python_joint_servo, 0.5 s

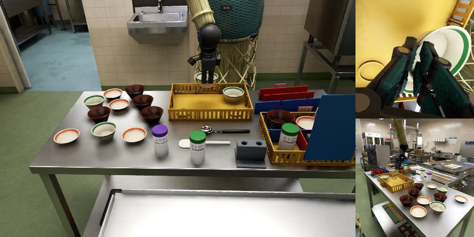R joints 125 1 24 98 -22 -54 -66, 667 -36 168, -36 -6 -93, -92 -15 36, 8. Torso joints 757. Base. Camera 1756 103 697, -80 -21 -56, -22 97 -4
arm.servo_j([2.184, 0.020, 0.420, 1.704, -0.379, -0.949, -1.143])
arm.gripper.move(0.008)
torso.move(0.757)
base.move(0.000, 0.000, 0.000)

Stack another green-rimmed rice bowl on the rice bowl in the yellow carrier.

arm.servo_j([2.175, -0.121, 0.503, 1.742, -0.327, -0.860, -1.016])
arm.gripper.move(0.000)
